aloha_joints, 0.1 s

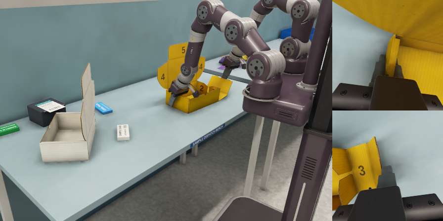R joints 18 -3 66 91 49 9 -54, 422 -277 89, 36 1 -93, -19 -98 -8, 0. L joints -14 52 7 107 11 -12 -6, 521 82 23, 43 -7 -90, -16 -99 0, 13. Torso joints 704. Base. Camera -254 1195 601, 54 -73 -42, -80 -60 3
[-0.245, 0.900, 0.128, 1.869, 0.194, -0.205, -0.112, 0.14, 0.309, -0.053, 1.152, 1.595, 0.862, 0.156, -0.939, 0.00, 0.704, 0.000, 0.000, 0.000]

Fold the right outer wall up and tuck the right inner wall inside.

[-0.249, 0.885, 0.209, 1.827, 0.166, -0.253, -0.075, 0.00, 0.216, 0.199, 0.656, 1.861, 0.479, 0.192, -0.502, 0.00, 0.708, 0.000, 0.000, 0.000]
